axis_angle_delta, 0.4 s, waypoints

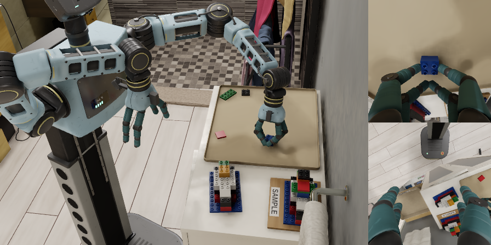R 338 -84 285, 0 0 -100, 0 100 0, 112, tips 19 -66 131, 19 66 131, -19 66 131, -19 -66 131. L 537 270 30, 4 -25 -97, 99 15 0, 27, tips 19 21 130, 19 -22 130, -19 -7 129, -19 4 129. Base. Camera 984 -759 1062, -47 61 -64, 83 55 -8

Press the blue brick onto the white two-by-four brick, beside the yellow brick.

right position: 0.0 0.0 0.0; rotation: 0.63 -0.78 0.02 0.1
left position: 0.0 0.0 3.0; gripper: 1.0; thumb: 0.0 -3.1 -1.7; index: 0.0 4.6 -3.1; middle: 0.0 3.9 -3.3; ring: 0.0 -3.8 -3.4
base: 0.0 0.0 0.0
